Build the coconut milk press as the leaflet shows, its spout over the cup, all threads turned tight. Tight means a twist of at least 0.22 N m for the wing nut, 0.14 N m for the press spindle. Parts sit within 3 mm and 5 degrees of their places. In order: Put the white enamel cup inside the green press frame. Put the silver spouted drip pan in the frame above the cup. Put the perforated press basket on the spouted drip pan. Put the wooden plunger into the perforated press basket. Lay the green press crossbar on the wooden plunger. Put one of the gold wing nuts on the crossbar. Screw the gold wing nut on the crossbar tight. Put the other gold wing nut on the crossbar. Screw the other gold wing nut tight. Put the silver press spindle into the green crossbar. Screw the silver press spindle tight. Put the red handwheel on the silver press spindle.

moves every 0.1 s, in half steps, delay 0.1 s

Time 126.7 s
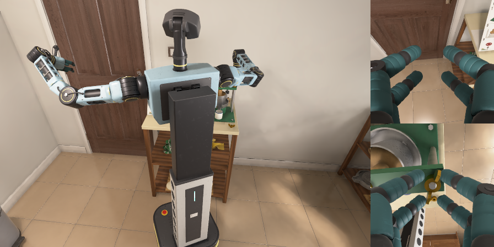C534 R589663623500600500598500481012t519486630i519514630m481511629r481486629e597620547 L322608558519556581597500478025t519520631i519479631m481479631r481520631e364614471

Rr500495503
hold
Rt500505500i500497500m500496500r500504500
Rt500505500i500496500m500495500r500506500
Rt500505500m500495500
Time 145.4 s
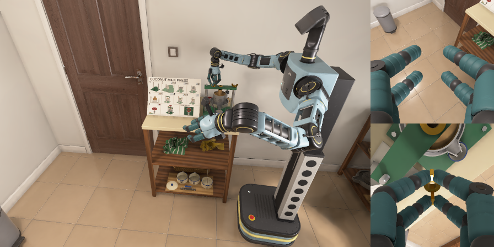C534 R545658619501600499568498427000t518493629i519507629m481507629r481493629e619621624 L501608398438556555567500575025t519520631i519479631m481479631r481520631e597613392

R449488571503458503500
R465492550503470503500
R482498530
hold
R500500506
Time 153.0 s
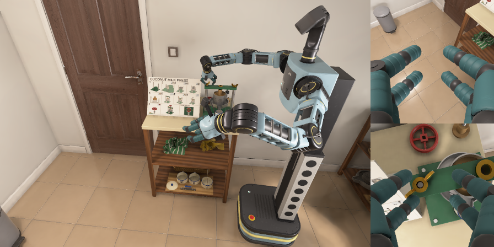C534 R539660627519584551594499466045t518469631i519531631m481531631r481475630e604610616 L500608398438556555567499575025t519520631i519479631m481479631r481520631e597613392

R527500558r500492501
R548500545r500493501
R561500521r500495500
R565500497r500497500
R555500470
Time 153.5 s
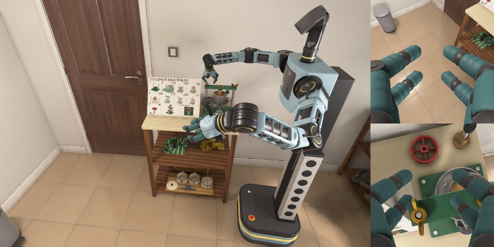C534 R547660635517584551594501467045t518469631i519531631m481531631r481464631e613610623 L501608398438556555567499575025t519520631i519479631m481479631r481520631e597613392

R539500452r500502500
R512500442r500505500
R488500441r500507500e466500478
R464502451r500509500e453488468
R449502466r500508500
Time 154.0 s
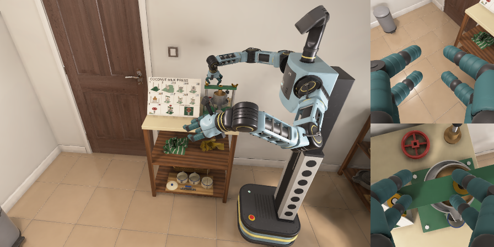C534 R549660625518584551594501466045t518469631i519531631m481531631r481468631e612610622 L501607398438556555567500575025t519520631i519479631m481479631r481520631e597613393

R441502495
R444500523
R462500547r500498500
R485500561r500496500
R512500562r500494500
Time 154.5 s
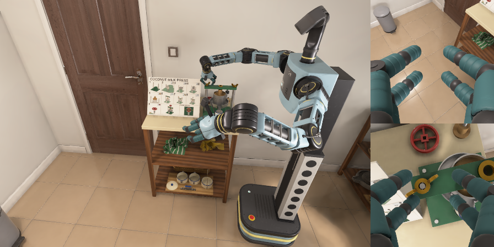C534 R539660628519584551594499466045t518469631i519531631m481531631r481475630e604609616 L500608398438556555567499575025t519520631i519479631m481479631r481520631e597613392

R536500555r500492501
R554500536r500494501
R564500515r500495500
R561500487r500498500
R552500464r500501500
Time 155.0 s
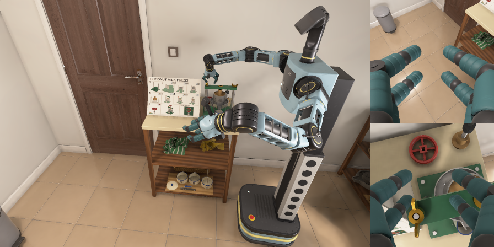C534 R548660635517584551594501467045t518469631i519531631m481531631r481464631e613608624 L501608398438556555567499575025t519520631i519479631m481479631r481520631e597613392

R529500448
R507500439r500506500
R480500444r500508500
R459500454r500509499
R443500478r500506499
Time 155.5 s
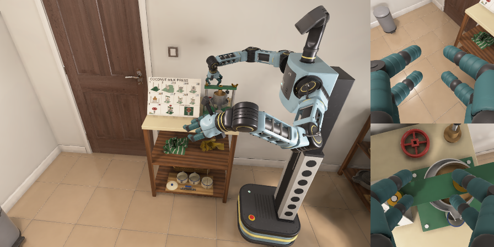C534 R549660624518584551594501466045t518469631i519531631m481531631r481469631e611609622 L501607398438556555567500575025t519520631i519479631m481479631r481520631e597613393

R439502505
R449502531r500499500
R466500551r500497501
R493500561r500495501
R519500561r500493501
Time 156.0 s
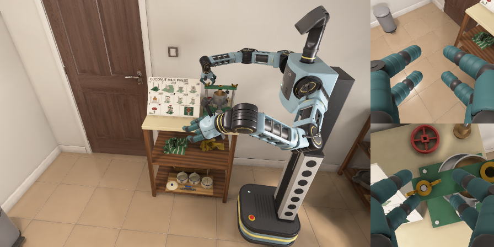C534 R539661629519584551594499466045t518469631i519531631m481531631r481475630e604609616 L500608398438556555567499575025t519520631i519479631m481479631r481520631e597613392

R543500548r500492501
R558500532r500494501
R562500505r500496501
R561500481
R545500457r500502500
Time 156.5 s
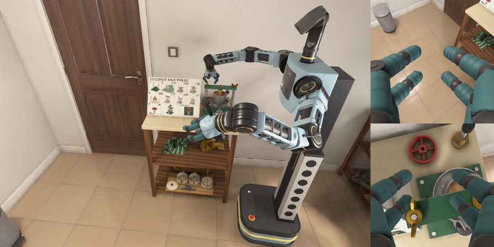C534 R548661634517584551594501467045t518469631i519531631m481531631r481463632e614609624 L501608398438556555567499575025t519520631i519479631m481479631r481520631e597613392

R524500445r500504500
R497500441r500506499
R473500445r500508499
R452502461r500508499
R440502483r500505500
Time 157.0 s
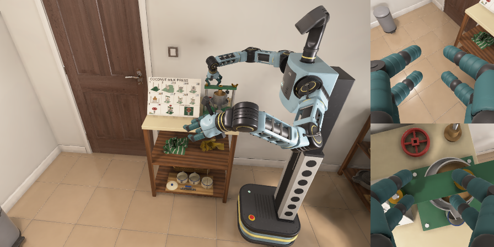C534 R548661624518584551594500466045t518469631i519531631m481531631r481470631e610610621 L501608398438556555567500575025t519520631i519479631m481479631r481520631e597613393

R442502513
R454500538r500499500
R478500557r500496500
R502498564r500494501
R529498556r500492501
